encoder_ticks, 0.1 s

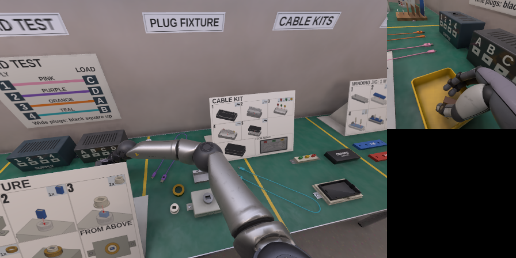R joints 85 16 83 69 106 34 -144, 576 145 833, -31 56 -77, 92 37 -9, 22, tips 12 22 104, 20 57 106, 5 57 105, -8 33 57. Torso joints 674. Base. Camera 126 -42 1356, 67 -37 -64, -48 -88 0
3016,2234,2992,2828,3249,2439,410,22,12,22,104,20,57,106,5,57,105,-8,33,57,674,0,0,2048

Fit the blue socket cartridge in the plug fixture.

3030,2253,3004,2839,3260,2460,403,22,12,21,104,20,58,106,5,56,105,-8,34,57,674,0,0,2048
